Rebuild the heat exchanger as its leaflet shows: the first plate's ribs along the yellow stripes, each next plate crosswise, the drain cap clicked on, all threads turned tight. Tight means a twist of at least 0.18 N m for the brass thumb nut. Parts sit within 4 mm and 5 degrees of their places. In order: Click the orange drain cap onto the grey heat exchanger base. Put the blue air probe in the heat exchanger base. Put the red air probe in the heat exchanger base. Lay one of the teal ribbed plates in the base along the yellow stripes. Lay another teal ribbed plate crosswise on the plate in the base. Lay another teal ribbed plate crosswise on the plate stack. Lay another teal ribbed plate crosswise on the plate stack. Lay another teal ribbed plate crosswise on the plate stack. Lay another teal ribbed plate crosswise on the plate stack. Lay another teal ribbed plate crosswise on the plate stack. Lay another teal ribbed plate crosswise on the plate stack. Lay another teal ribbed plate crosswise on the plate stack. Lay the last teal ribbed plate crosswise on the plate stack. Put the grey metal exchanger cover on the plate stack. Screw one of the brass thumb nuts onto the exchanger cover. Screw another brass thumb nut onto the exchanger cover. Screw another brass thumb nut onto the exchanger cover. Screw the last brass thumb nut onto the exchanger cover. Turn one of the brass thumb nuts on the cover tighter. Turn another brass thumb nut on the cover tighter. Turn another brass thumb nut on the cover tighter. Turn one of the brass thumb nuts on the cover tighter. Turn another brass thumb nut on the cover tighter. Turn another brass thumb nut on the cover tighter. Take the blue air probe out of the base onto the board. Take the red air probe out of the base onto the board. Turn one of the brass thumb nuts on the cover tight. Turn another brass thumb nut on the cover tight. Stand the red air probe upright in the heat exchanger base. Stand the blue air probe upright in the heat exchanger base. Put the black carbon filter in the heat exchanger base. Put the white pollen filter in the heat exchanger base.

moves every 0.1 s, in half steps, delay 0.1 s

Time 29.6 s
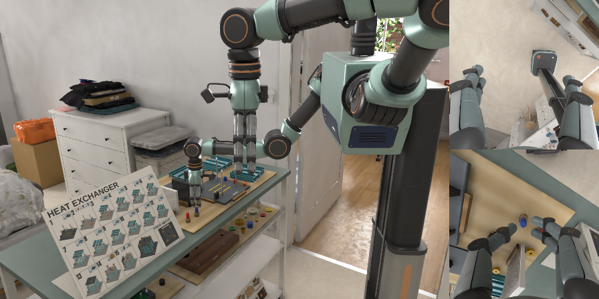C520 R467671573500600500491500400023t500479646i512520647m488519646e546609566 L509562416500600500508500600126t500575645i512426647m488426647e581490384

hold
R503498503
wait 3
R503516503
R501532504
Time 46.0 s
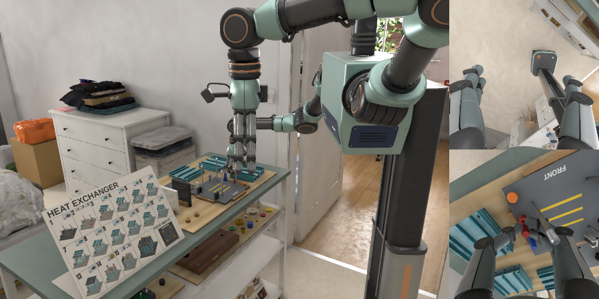C520 R508669641498600499418498443005t500489645i512510645m488513646e584601618 L509562416500600500508500600126t500575645i512426647m488426647e581490384

R502502500
R502504500
R502504498
R502504498
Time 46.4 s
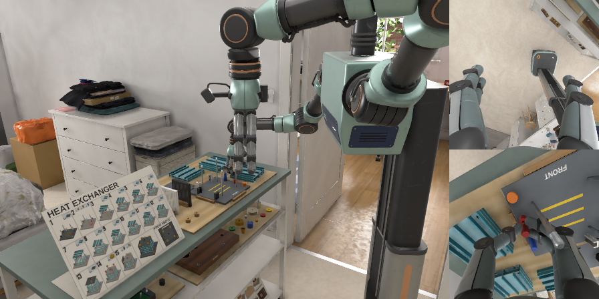C520 R508670642497600499418497443005t500489645i512510645m488513646e584601618 L509562416500600500508500600126t500575645i512426647m488426647e581490384

R502504498
R502504500
R502502500
R502502498
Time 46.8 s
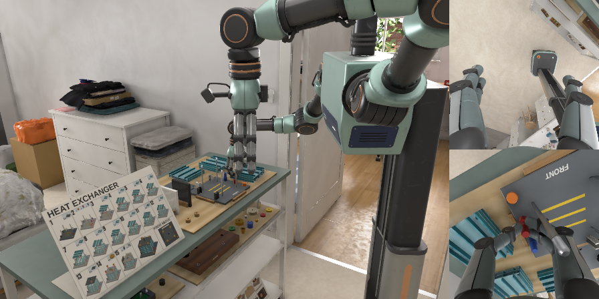C520 R508671642497600499418497443005t500489645i512510645m488513646e584602617 L509562416500600500508500600126t500575645i512426647m488426647e581490384

R502502498
hold
hold
hold
R502500500
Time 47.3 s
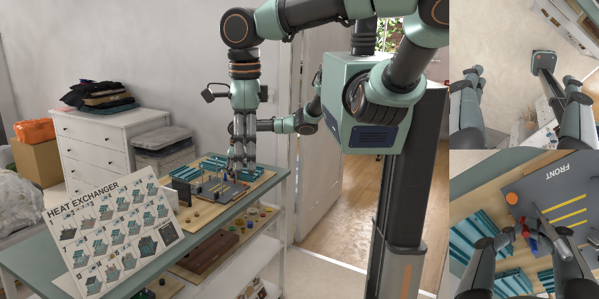C520 R508672642497600499418497443005t500489645i512510645m488513646e584602617 L509562416500600500508500600126t500575645i512426647m488426647e581490384

R502506500
R502510498
R504510499
R504508501
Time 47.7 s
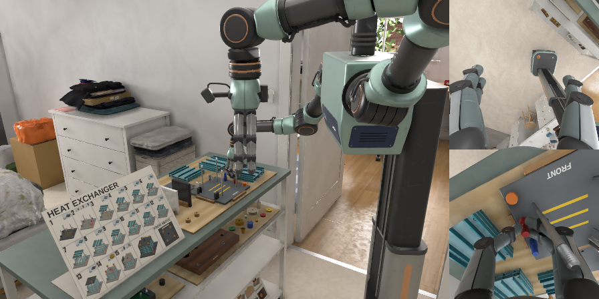C520 R508673642497600499418497443005t500489645i512510645m488513646e584602616 L509562416500600500508500600126t500575645i512426647m488426647e581490384

R504508501
hold
hold
R502498498
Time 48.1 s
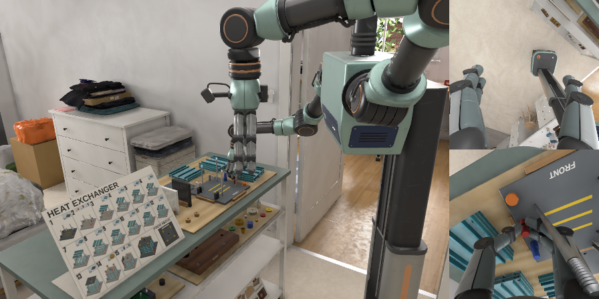C520 R508675642497600499418497443005t500489645i512510645m488513646e584603616 L509562416500600500508500600126t500575645i512426647m488426647e581490384

hold
Rt500502500m500496499
Rt500501500m500499500
Rt500499500i500501500m500501500
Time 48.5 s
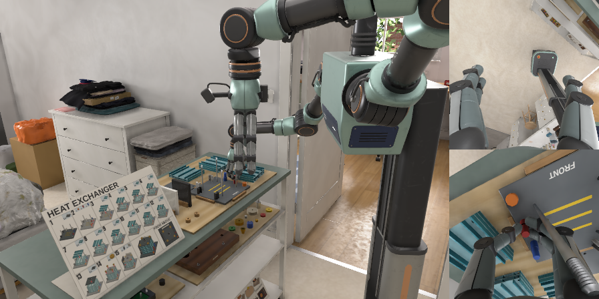C520 R508675642497600499418497443006t500489645i512510645m488513646e584603616 L509562416500600500508500600126t500575645i512426647m488426647e581490384

Rt500498499i500503500m500503500
Rt500496500i500505500m500504500
Rt500496500i500505500m500504500
Rt500496500i500504500m500502500
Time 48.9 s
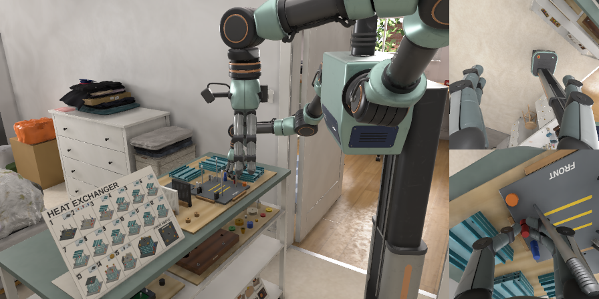C520 R508675642497600499418497443010t500486645i512512645m488516647e584603616 L509562416500600500508500600126t500575645i512426647m488426647e581490384

Rt500497500i500504501
R502490500
R502474500t500498500
R502466498
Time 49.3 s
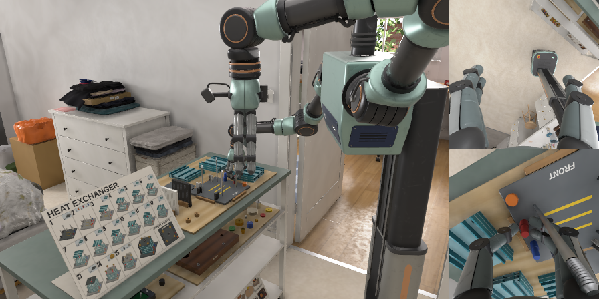C520 R508675642497600499418497443018t500482645i512517646m488518647e584603616 L509562416500600500508500600126t500575645i512426647m488426647e581490384

R502476498
hold
hold
hold
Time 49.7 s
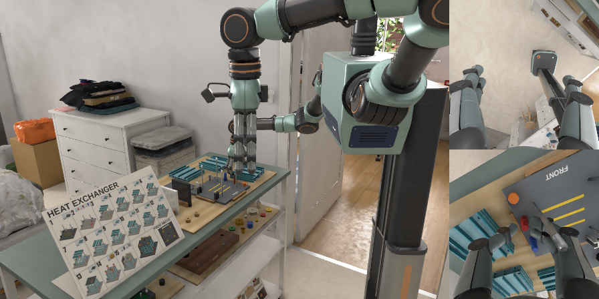C520 R508670642497600499418497443019t500481645i512517646m488518647e585601618 L509562416500600500508500600126t500575645i512426647m488426647e581490384

Ri500501500
R505492505500496500500t500493500i500508500m500507500
R513474523500490500500t500484500i500516500m500516500
R525466546502480500500t500477500i500523500m500523500
R540480577502468498500t500474500i500527500m500527500
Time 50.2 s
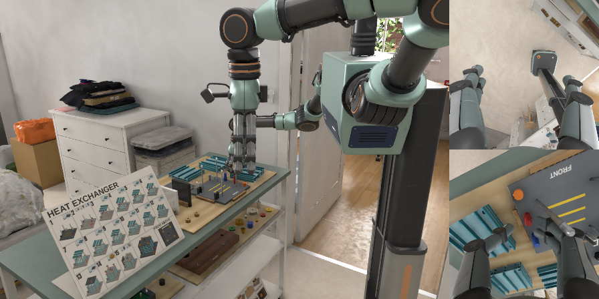C520 R510667645497600499421497438039t500471645i512527646m488527647e586599620 L509562416500600500508500600126t500575645i512426647m488426647e581490384

R550500597500460498500t500473500i500528500m500528500
R552508606500458498500t500473500i500528500m500524500
R545514592502462498500t500477500i500526499m500526499
R532524567502472498500t500486500i500517499
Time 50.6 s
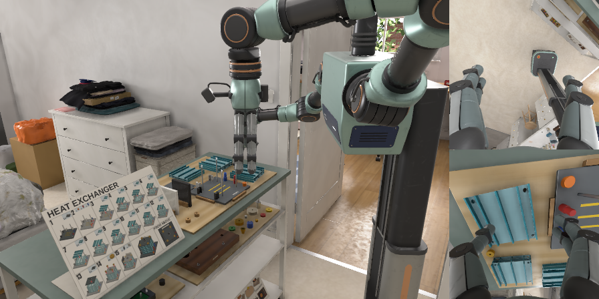C520 R520667666499600499442499419106t500437646i512561647m488560648e588591627 L509562416500600500508500600126t500575645i512426647m488426647e581490384

R519528535502482498500
R508516512t500497500
Rt500497499
hold
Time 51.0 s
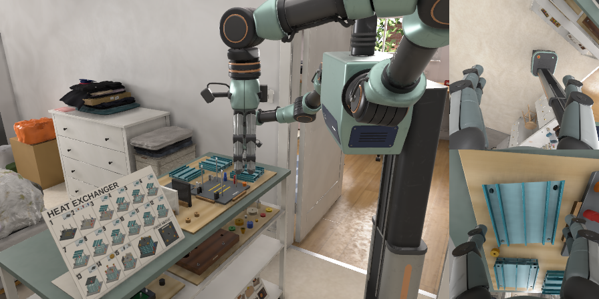C520 R523672673500600500451500413126t500427646i512574646m488574646e584591626 L509562416500600500508500600126t500575645i512426647m488426647e581490384

Rt500499500
Rt500499500
hold
R502498498
hold
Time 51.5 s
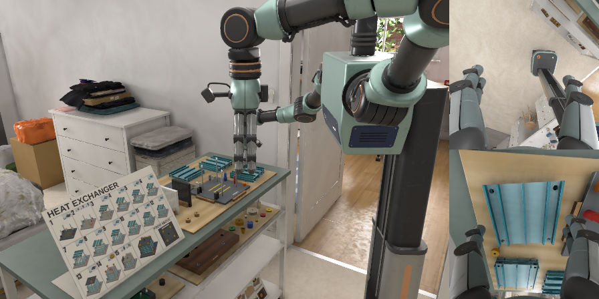C520 R523672673500600500451500413126t500425645i512574646m488574646e584591626 L509562416500600500508500600126t500575645i512426647m488426647e581490384

R504498499
hold
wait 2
Rt500497499i500503499m500503499
Rt500488493i500512494m500512494
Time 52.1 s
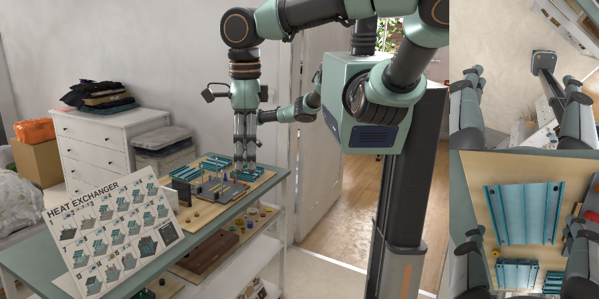C520 R523672673500600501451500413126t500425645i512574646m488574646e585591626 L509562416500600500508500600126t500575645i512426647m488426647e581490384

Rt500480487i500521488m500521488
Rt500478482i500524484m500524484
Rt500484486i500518487
hold
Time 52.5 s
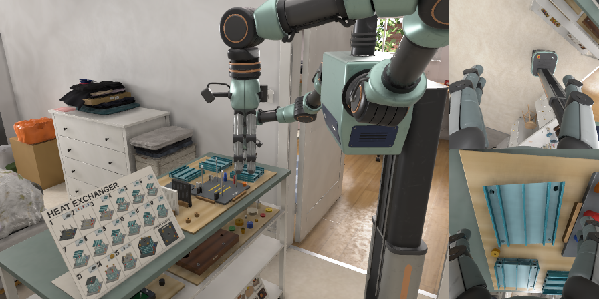C520 R523672673500600500451500413126t500404631i512596634m488596634e585591626 L509562416500600500508500600126t500575645i512426647m488426647e581490384

hold
Rm500502498
Rt500502502i500497502m500498501
Rt500511509i500488507m500488507
Rt500512510i500487508m500487508
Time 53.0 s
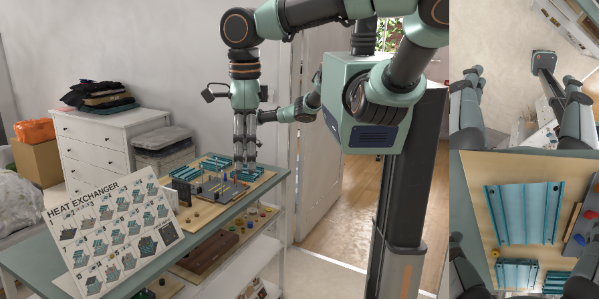C520 R523672673500600500451500413126t500400627i512600630m488600630e585591626 L509562416500600500508500600126t500575645i512426647m488426647e581490384

Rt500511509i500487508m500487508
Rt500510508i500489508m500489508
Rt500509507i500495503m500495503
Rt500504503i500496503m500495503
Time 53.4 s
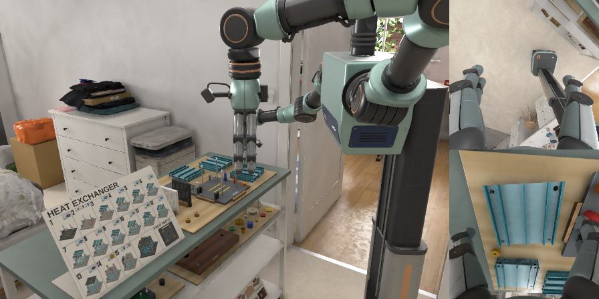C520 R523672673500600500451500413126t500414638i512585640m488585640e585591626 L509562416500600500508500600126t500575645i512426647m488426647e581490384

Ri500499500m500499500
Rt500502501i500497502m500497502
Ri500497502m500497502
Ri500499501m500499500
Rm500501500
Rt500501500i500499500m500500501
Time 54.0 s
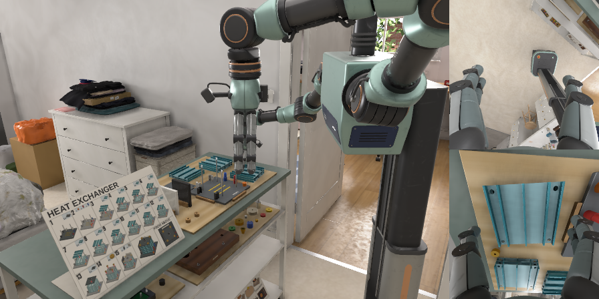C520 R523672673500600500451500413126t500419642i512581642m488582642e585591626 L509562416500600500508500600126t500575645i512426647m488426647e581490384

Rt500504502i500496502m500497502
Rt500499500i500501500m500499500
R500510498t500502501i500498501m500498501
R500526498498500500500t500499499i500501500m500501500
R500532498
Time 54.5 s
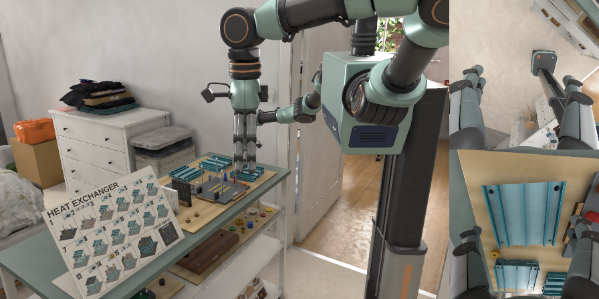C520 R523674673500600500451500413126t500420643i512580643m488580643e584592626 L509562416500600500508500600126t500575645i512426647m488426647e581490384

R500530498
R502518498t500499500
Ri500499500m500499500
R502498498
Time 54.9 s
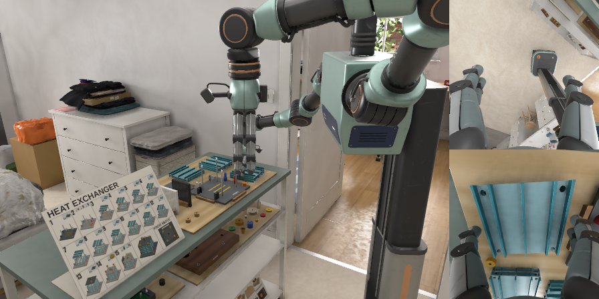C520 R523679673500600499451500413126t500419642i512581643m488581643e580594623 L509562416500600500508500600126t500575645i512426647m488426647e581490384

hold
Rt500503501i500498501m500498501
Rt500505503i500496502m500496502
hold
Rt500503502i500497502m500497502
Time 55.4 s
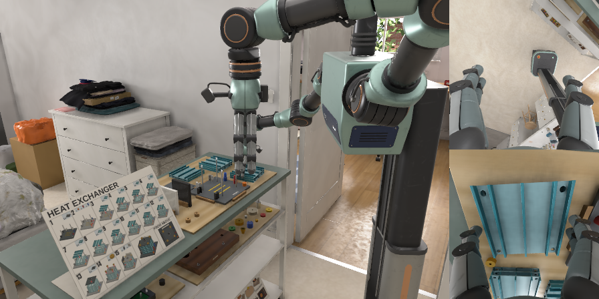C520 R523679672500600500451500413126t500421643i512578644m488578644e580594623 L509562416500600500508500600126t500575645i512426647m488426647e581490384

Rt500503501i500497502m500497502
Rt500503501i500497502m500497502
Rt500503500i500496501m500496501
Rt500499500i500495501m500495501
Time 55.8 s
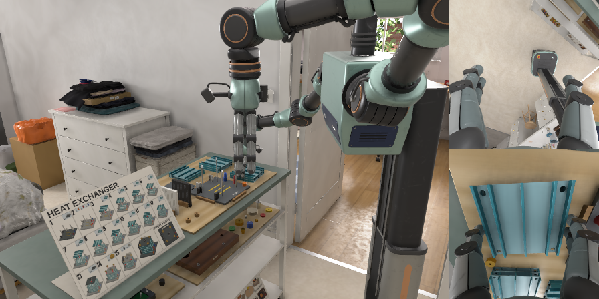C520 R523679672500600500451500413126t500425645i512575646m488574646e580594623 L509562416500600500508500600126t500575645i512426647m488426647e581490384

Rt500503501i500497501m500497501
Rt500511504i500494502m500494502
R502496500t500519506i500491504m500490504
R502468500i500489504m500489504
R500432498t500518505i500486504m500486504
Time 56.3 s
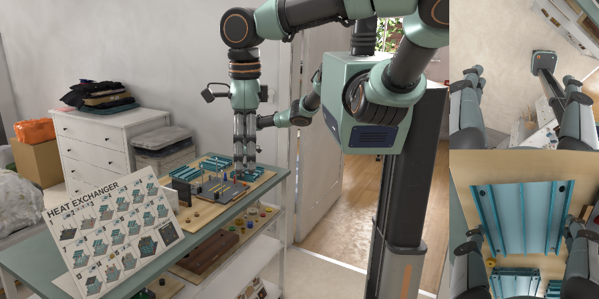C520 R523679673500600500451500413126t500427646i512573647m488573647e580594623 L509562416500600500508500600126t500575645i512426647m488426647e581490384

R494404489500484500500t500516504i500485504m500485504
R487392477500462500500
R476400462500448500500
R464414451500440500500
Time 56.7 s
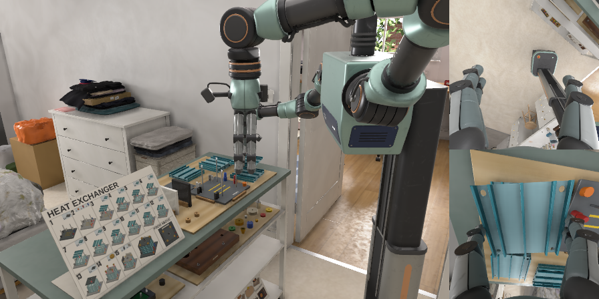C520 R521661671500600500463500407126t500427646i512572647m488572647e588586630 L509562417500600500508500600126t500575645i512426647m488426647e581490384

R456436441498438500500
R451452436498438500500
R446466429500438500500
R444474428500438500500
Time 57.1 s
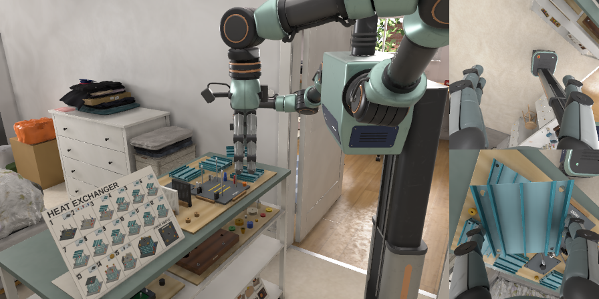C520 R512647658500600500509500400126t500427646i512572647m488572647e586585631 L509562416500600500508500600126t500575645i512426647m488426647e581490384

R445480426500438500500
R443480424500436500500
R443486424500438500500
R438492419500438500500
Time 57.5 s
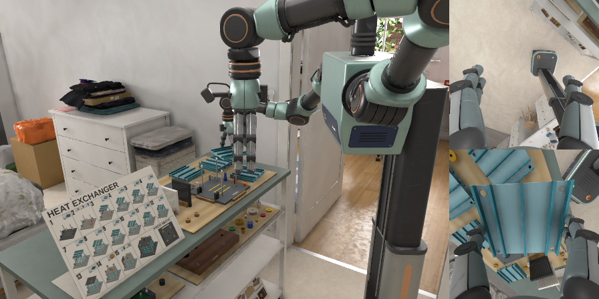C520 R499642643500600500553500415126t500427646i512572647m488572647e576594622 L509562416500600500508500600126t500575645i512426647m488426647e581490384

R453514436500450500500
R473538463500468500500
R491534484500484502500
R501512496500494502500
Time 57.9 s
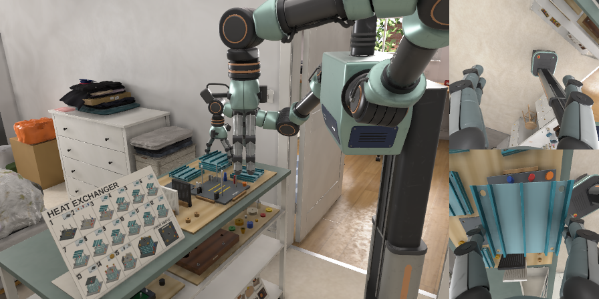C520 R489646630501600500580500440126t500427646i512572647m488572647e565601611 L509562416500600500508500600126t500575645i512426647m488426647e581490384

hold
hold
hold
R500500498
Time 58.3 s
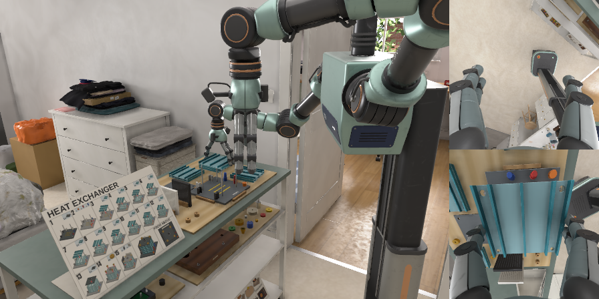C520 R488647629500600500582500443126t500427646i512572647m488572647e565602610 L509562416500600500508500600126t500575645i512426647m488426647e581490384

R500502498
R502504498500498500500t500518505i500488503m500487503
R504508499
R504510499
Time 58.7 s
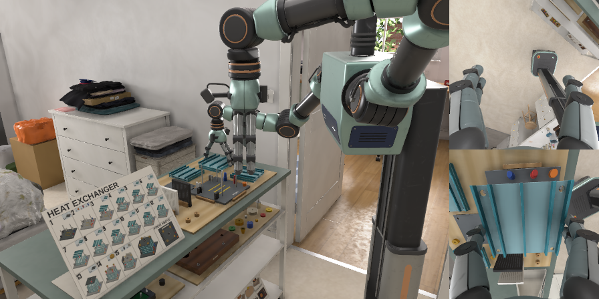C520 R488648629500600500582500443126t500427646i512572647m488572647e565602609 L509562416500600500508500600126t500575645i512426647m488426647e581490384

R502510500
R502508500
R502508500
R502510498
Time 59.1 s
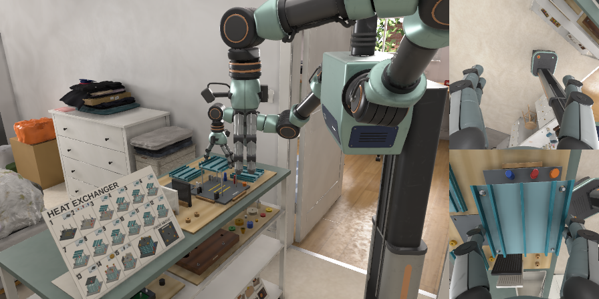C520 R488651629500600500582500443126t500427646i512572647m488572647e565602609 L509562416500600500508500600126t500575645i512426647m488426647e581490384

R502510498
R502508500
hold
R502498500
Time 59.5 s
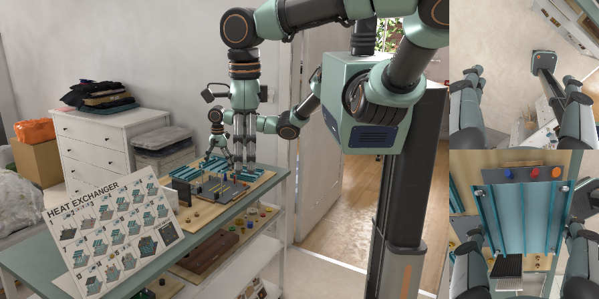C520 R488653629500600500582500443126t500427646i512572647m488572647e565603608 L509562416500600500508500600126t500575645i512426647m488426647e581490384

hold
hold
R502522498
R502546498
R504566499
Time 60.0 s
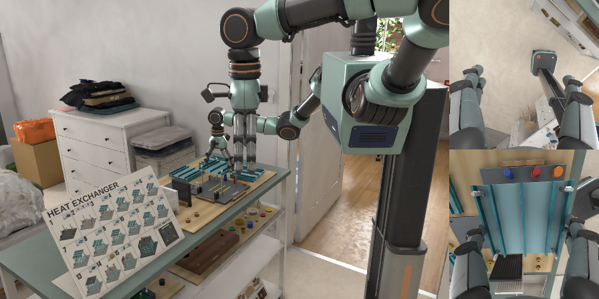C520 R488657629500600500582500443126t500427646i512572647m488572647e565603608 L509562416500600500508500600126t500575645i512426647m488426647e581490384

R502572500
R502574500
R502572498
R502558498
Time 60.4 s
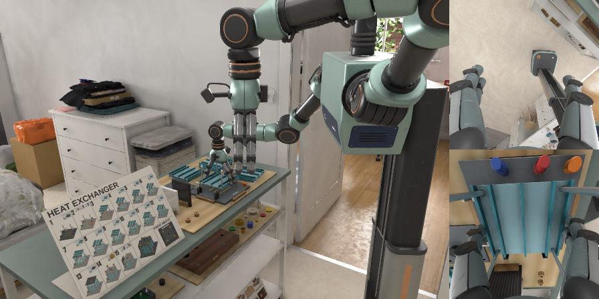C520 R488673629500600500582500443126t500427646i512572647m488572647e563606603 L509562416500600500508500600126t500575645i512426647m488426647e581490384

R502542500
R502520500
R502506498
hold
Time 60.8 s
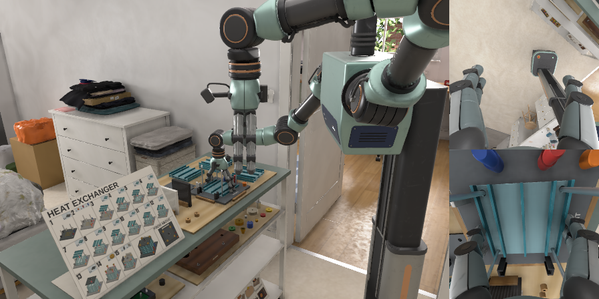C520 R488681629500600500582500443126t500427646i512572647m488572647e561606601 L509562416500600500508500600126t500575645i512426647m488426647e581490384

hold
Rt500513504i500491503m500490503
Rt500504501i500497501m500497501
Rt500499500i500501500m500501500
Rt500498500i500502500m500502500
Rt500497499i500503499m500503499
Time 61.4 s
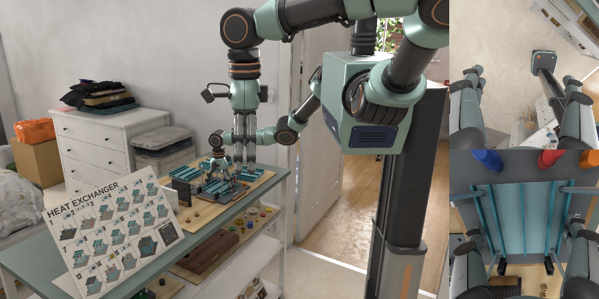C520 R488681629500600500582500443126t500425645i512573647m488572646e561607600 L509562416500600500508500600126t500575645i512426647m488426647e581490384

Rt500497498i500504498m500504498
Rt500494496i500506496m500507496
Rt500496497i500505497m500505497
Rm500503499
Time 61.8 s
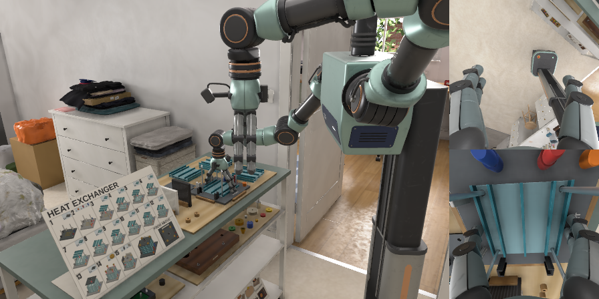C520 R488681629500600500582500443126t500421643i512577645m488577645e561607600 L509562416500600500508500600126t500575645i512426647m488426647e581490384

Ri500501500
hold
hold
R502494500
R502478500
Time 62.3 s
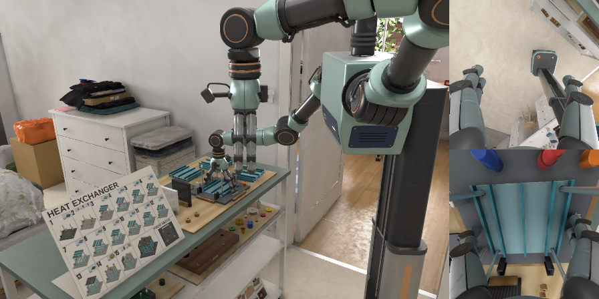C520 R488681629500600500582500443126t500419641i512580643m488580643e561607600 L509562416500600500508500600126t500575645i512426647m488426647e581490384

R502458500
R502426500
R504398501500504500500
R505380503500516500500
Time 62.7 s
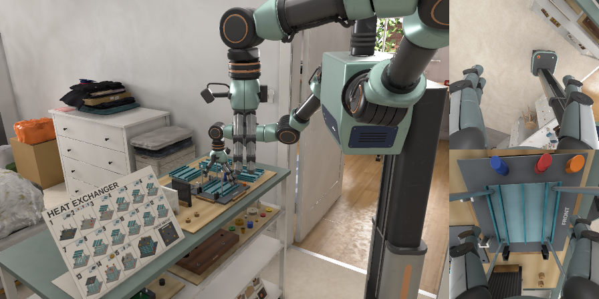C520 R488669629500600500582500443126t500419642i512580643m488580643e564606603 L509562416500600500508500600126t500575645i512426647m488426647e581490384

R510372510500532500500
R528386533498548500500
R547410557498560500500
R564454580498568500500
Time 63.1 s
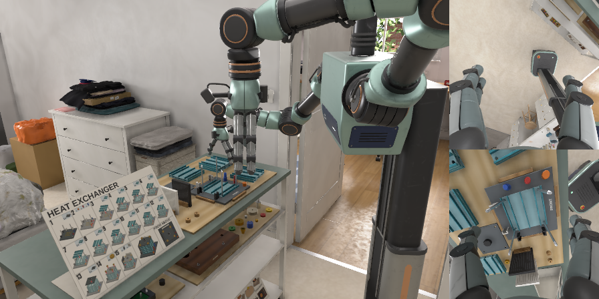C520 R492644634499600501563501422126t500419642i512580643m488580643e568600613 L509562416500600500508500600126t500575645i512426647m488426647e581490384

R577492595498572500500
R582522600498574500500
R579538597500574500500
R572554590500574500500
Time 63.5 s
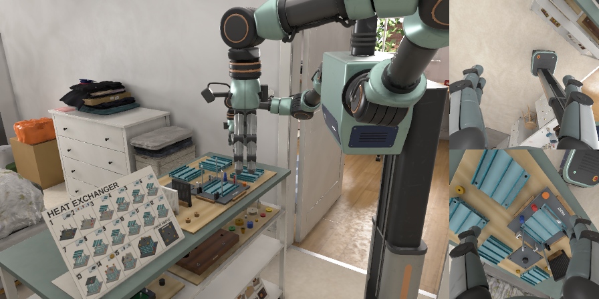C520 R508644654500600500514500401126t500419642i512580643m488580643e582588628 L509562416500600500508500600126t500575645i512426647m488426647e581490384

R566570580500572500500
R553592565500568500500
R539604547502560500500
R523594526502538500500
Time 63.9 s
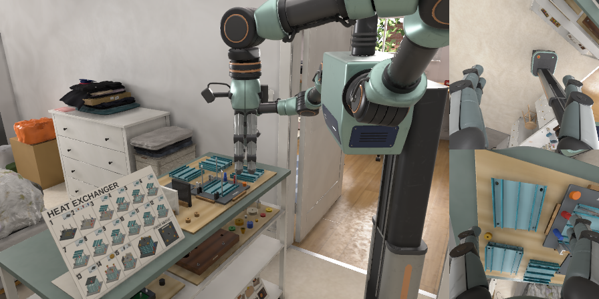C520 R521661670500600499462499407126t500419642i512580643m488580644e588586630 L509562416500600500508500600126t500575645i512426647m488426647e581490384

R512574511502516500500
R504540501502504500500
hold
hold
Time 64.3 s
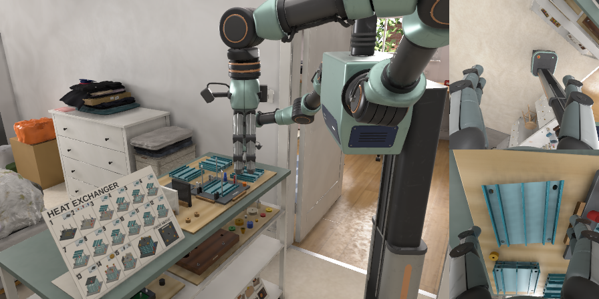C520 R523675673500600500450500413126t500419642i512580643m488580644e582592625 L509562416500600500508500600126t500575645i512426647m488426647e581490384

hold
R503514497
R503530497
R503532497
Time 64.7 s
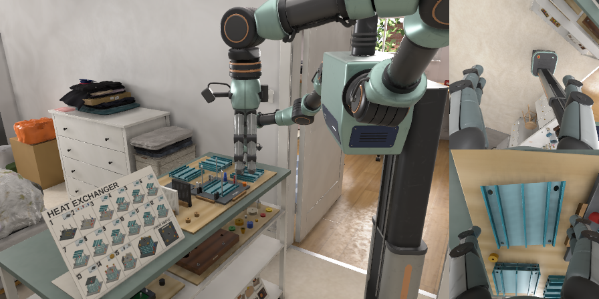C520 R523677672500600500451500413126t500419642i512580643m488580644e582593625 L509562416500600500508500600126t500575645i512426647m488426647e581490384

R500526498
R500516498
R502504498
hold
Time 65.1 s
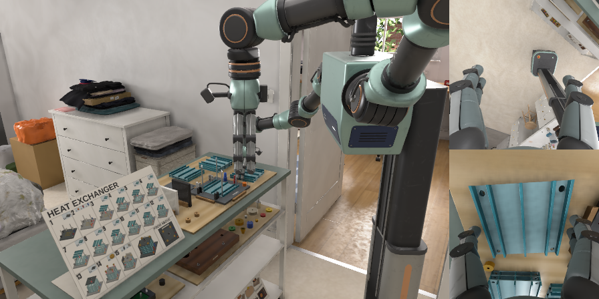C520 R523682672500600500451500413126t500419642i512580643m488580644e578595622 L509562416500600500508500600126t500575645i512426647m488426647e581490384

hold
Rt500505503i500495502m500494503
Rt500505504i500494503m500493503
Rt500505503m500493503
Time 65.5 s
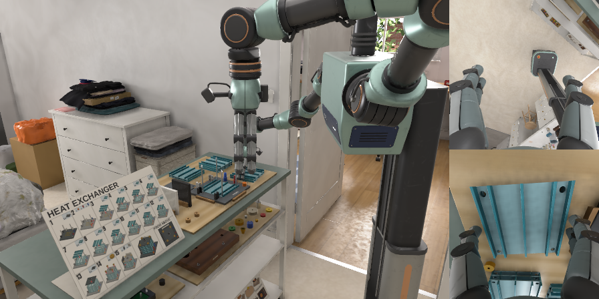C520 R523682672500600500451500413126t500421643i512578644m488578645e578595622 L509562416500600500508500600126t500575645i512426647m488426647e581490384

Rt500504502i500497502m500495501
Rt500503501i500497501m500494501
Rt500498499i500494500m500499500
hold
Rt500503502i500500501m500497501
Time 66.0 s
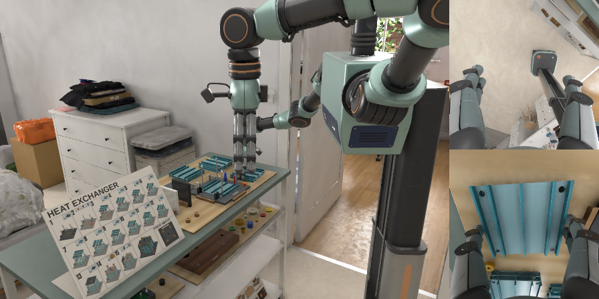C520 R523682672500600500451500413126t500424645i512572647m488572646e578595622 L509562416500600500508500600126t500575645i512426647m488426647e581490384

Rt500512504i500497502m500492502
Rt500518506i500491504m500487503
R502492498t500518506i500487504m500486504
R500462498t500517505i500486504m500485504
